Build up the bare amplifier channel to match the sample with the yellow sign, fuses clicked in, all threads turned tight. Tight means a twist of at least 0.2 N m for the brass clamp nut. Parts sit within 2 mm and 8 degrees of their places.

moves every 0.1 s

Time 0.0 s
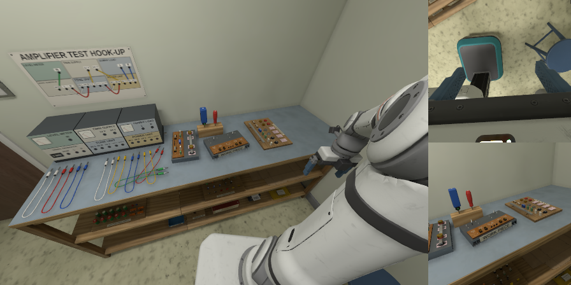C543 R600617332500600501600500491110e544516270

hold
B500500496
B500500486
B500500469
R501500499 B501500451
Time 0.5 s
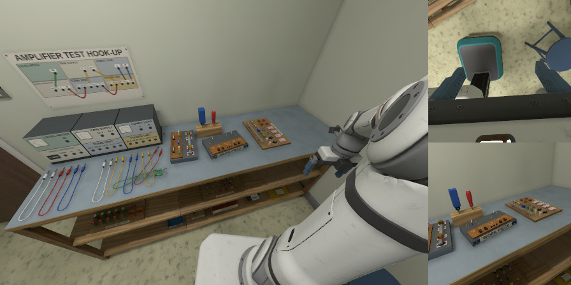C543 R600617332500600501600500491110e544516270

B501500434
B501500420
B502499406
R501500500 B502499398
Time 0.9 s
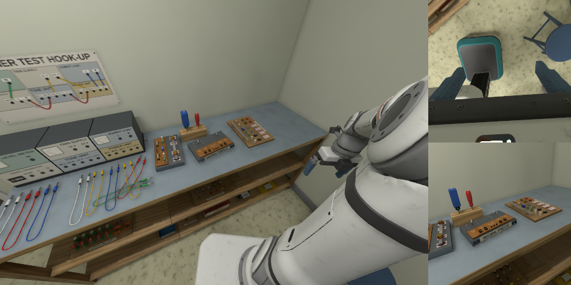C543 R600617332500600501600500491110e544516271

B500500394
B500499395
R499499498 B502496402
B501497412
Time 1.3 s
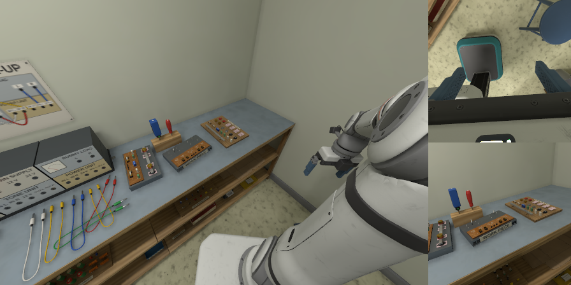C543 R600617331500600501600500491110e544516270

B500499426
R496498498 B501496443
B501495461
B501497477
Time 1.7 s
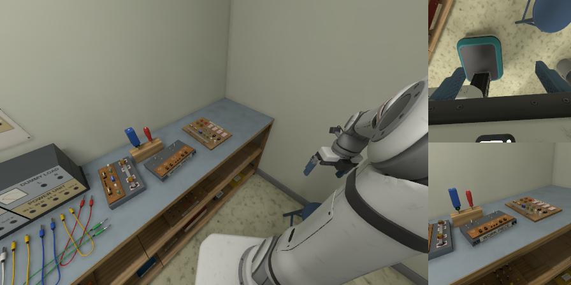C543 R600617331500600500600500491110e543516270

R497498498 B509496486
R499499501 B520496492
B531497501
B538499508
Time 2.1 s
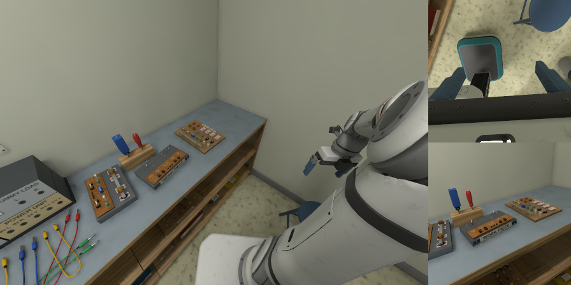C543 R600617332500600501600500491110e543516271

R498500500 B543500509
B544500507
B542501506
B537501506
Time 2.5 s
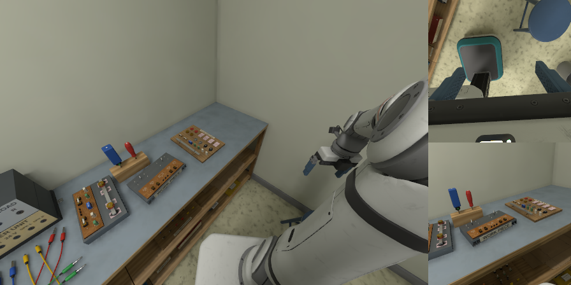C543 R600617332500600501600500491110e544516272

B528501505
B518501505
B508501506
B503501512
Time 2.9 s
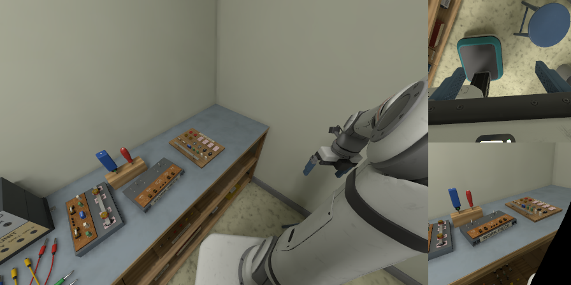C543 R600617332500600500600500491110e544516270

B503501521
B506501532
R499500502 B508501545
B510501560
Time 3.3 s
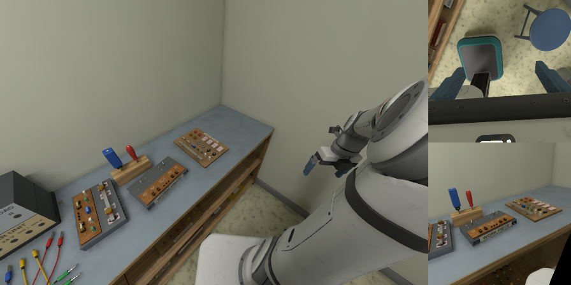C543 R600617332500600501600500491110e544516270

B512502572
R499500501 B514503583
B515503593
B516503603
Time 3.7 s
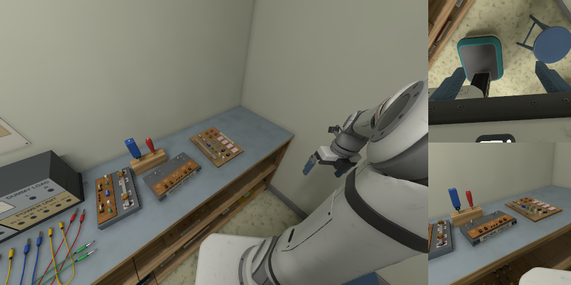C543 R599617332500600501600500491110e544516270

R500500499 B519505608
B520506611
B519504612
B516504612
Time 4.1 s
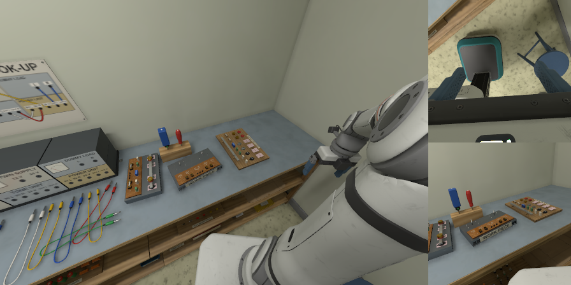C543 R600617332501600500600499491110e545516270

B520510602
B521511589
B516504573
B515507570
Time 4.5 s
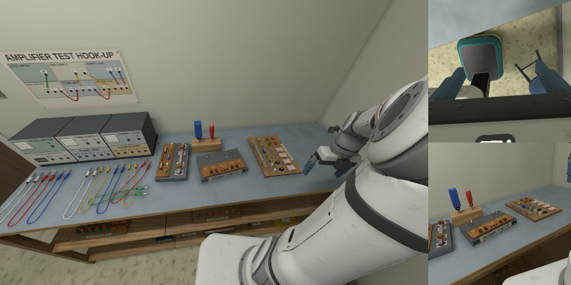C543 R599617332500600501600500491110e543516271

B513511554
B508508547
B506509545
R502499497 B506512531
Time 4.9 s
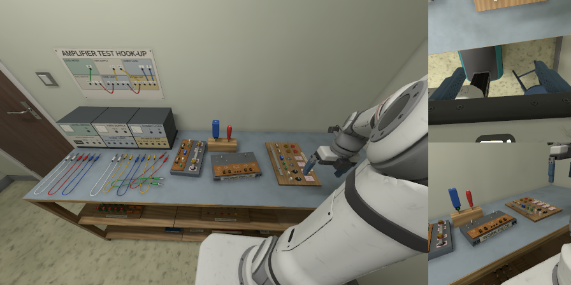C543 R599617332500600501600500491110e542516272

R496501504 B503512524
B500511516
R504499496
hold
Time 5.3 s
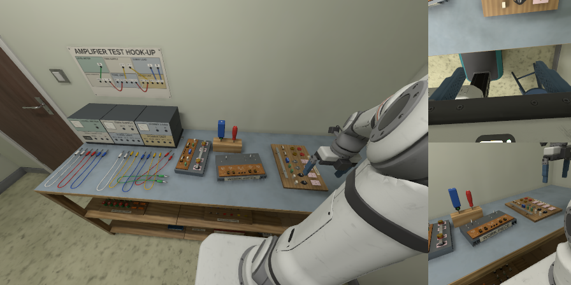C543 R599617332500600501600500491110e543516271

hold
hold
hold
R499500500
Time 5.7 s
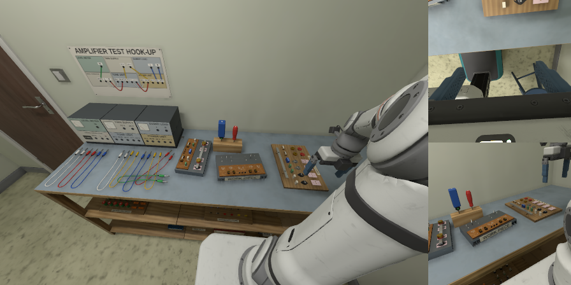C543 R600617332500600501600500491110e544516270

hold
hold
hold
R506505504500500500460 B500500500
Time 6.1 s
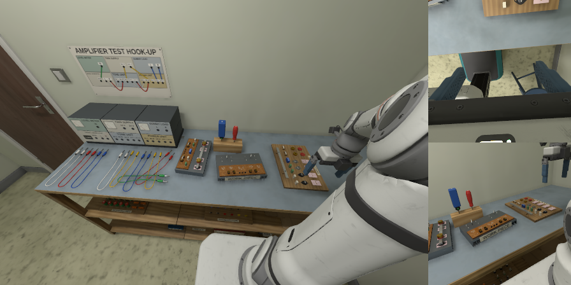C543 R600617332500600501600500491110e544516270

R513512509500500500460
R522521515500500500460
R529528520500500500460
R533532523500500500460
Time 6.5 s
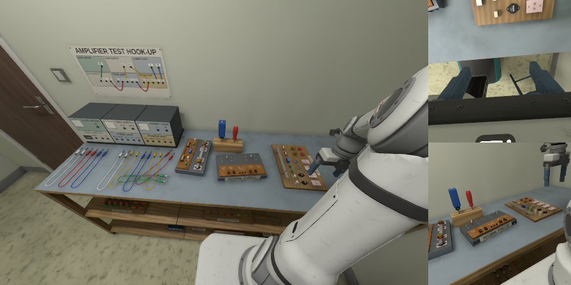C543 R609625338500600501600500491087e554519280

R534533524
R534532524500500500500
R534532524
R533535523
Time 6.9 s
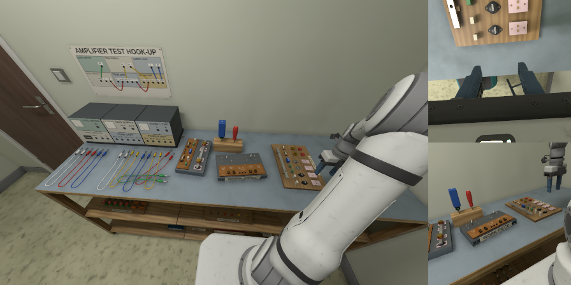C543 R623639348499600500600501491056e570528295

R530537521
R524541516
R516543511
R508536505
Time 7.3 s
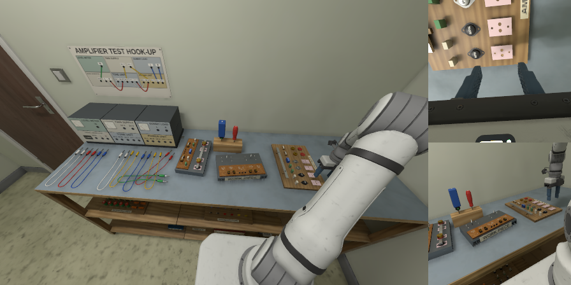C543 R634657356499600500600501491056e583539306

R502524502
R500512500
R500506500
hold
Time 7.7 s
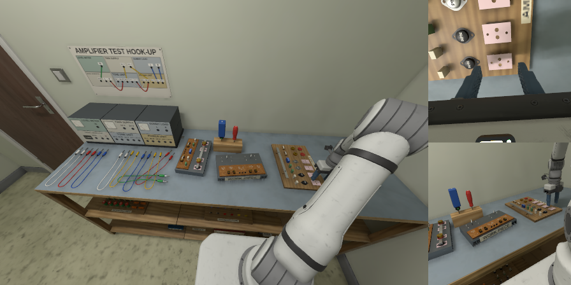C543 R635664356500600500600500491056e586543309

hold
hold
R500505500
R500510499
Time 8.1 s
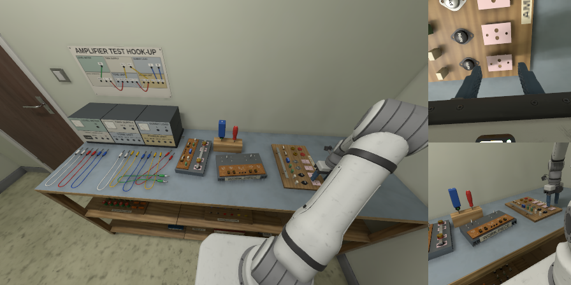C543 R635666356500600500600500491056e586543309

R500513499
R500513500501500499500
R499511500
R499508500
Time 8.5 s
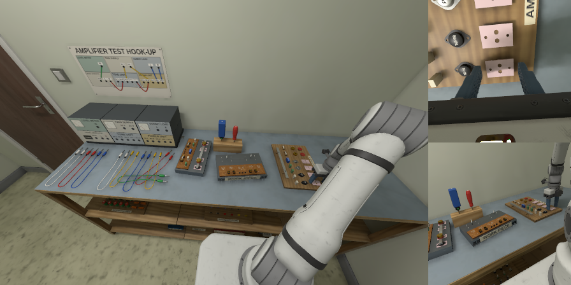C543 R635671356501600501600499491056e588546311

R500504500
hold
hold
R500500500500500500482
hold
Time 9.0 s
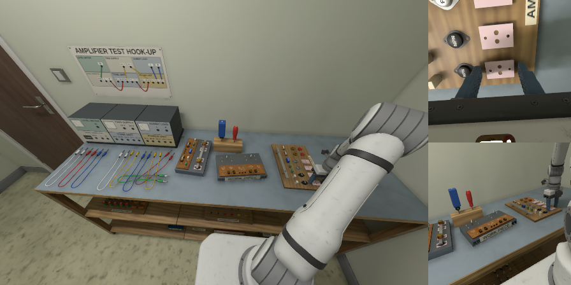C543 R635672356501600501600499491054e588546311

hold
hold
hold
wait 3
R500494500
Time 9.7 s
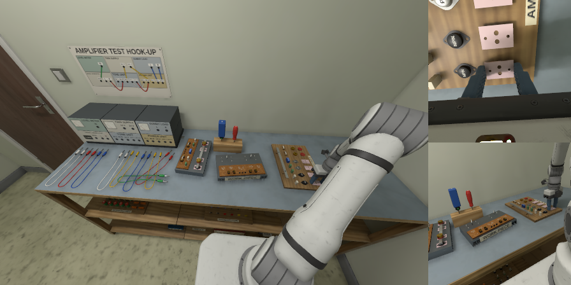C543 R635672356501600501600499491043e588546311

R500486500
R500475499
R498467500500499500500
R488464504499495500500
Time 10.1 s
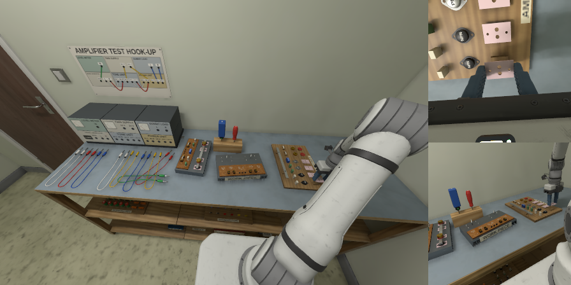C543 R634662356501600501600499492043e584541308

R475467508499490500500
R462479512500485500500
R453493514500482501500
R450499515500481501500
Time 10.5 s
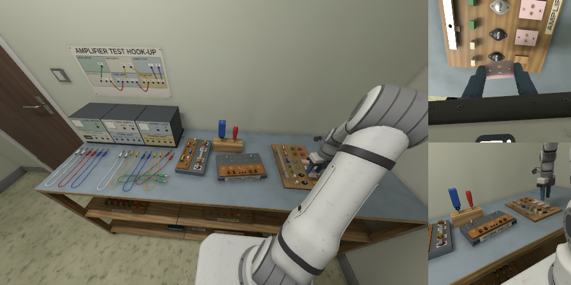C543 R619653361501600501599499513043e573534306

R449500516500480501500
R449500515500480501500
R450500515500481500500
R450500515500481500500
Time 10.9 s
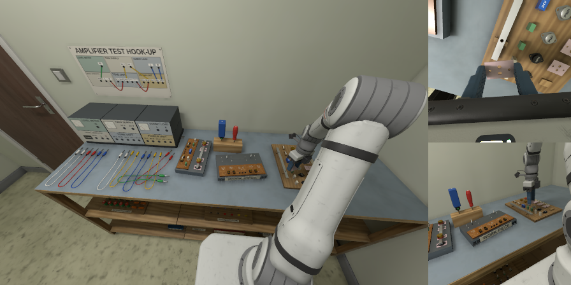C543 R597653368501600500591499541043e562531308

R449499515500480501500
R450499515500480501500
R450500516500480501500
R450500516500481501500
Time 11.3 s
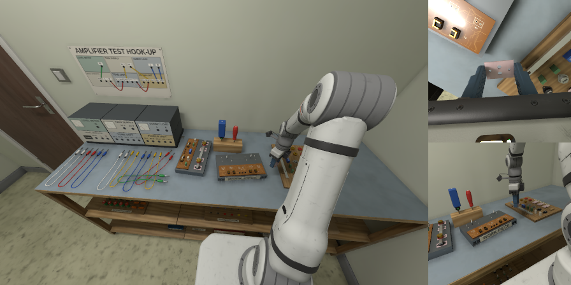C543 R574653374500600500574500567043e553530311

R450500515500481501500
R450500515500480501500
R449500515500480501500
R450500516500481500500
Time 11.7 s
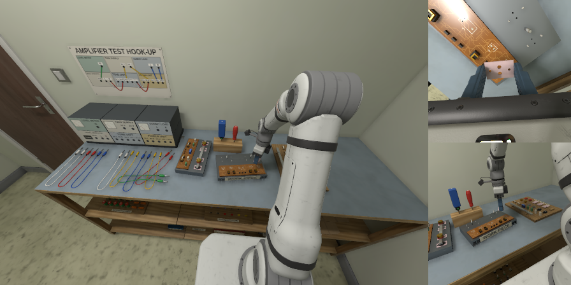C543 R552653381500600500551500586043e543531314

R450500516501481500500
R450500515500480501500
R450499515500480501500
R450500516500481501500
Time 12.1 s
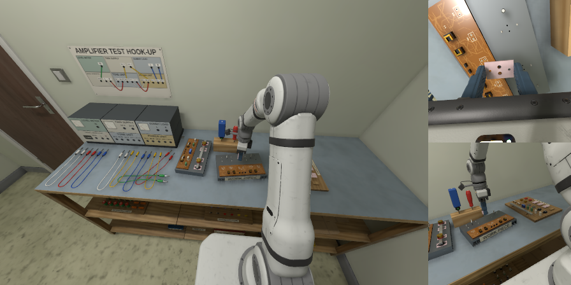C543 R530653388500600500524500597043e533533318

R450501515500481501500
R453508514500482500500
R460515512500484500500
R476519508500490501500
